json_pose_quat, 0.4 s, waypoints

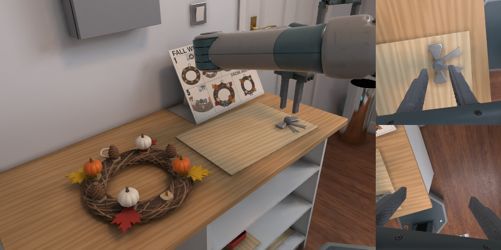R 512 -290 280, -1 0 -100, -34 -94 0, 128. L 467 -5 78, 0 0 -100, -100 -4 0, 42. Base. Camera -156 850 576, 73 -48 -49, -57 -82 -5
{"right": {"position": [0.512, -0.290, 0.280], "rotation": [0.001, 0.985, -0.172, -0.003], "gripper": 0.128}, "left": {"position": [0.467, -0.005, 0.078], "rotation": [0.000, 0.721, -0.693, -0.001], "gripper": 0.042}, "base": [0.000, 0.000, 0.000]}

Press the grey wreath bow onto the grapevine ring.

{"left": {"position": [0.466, -0.005, 0.024]}}
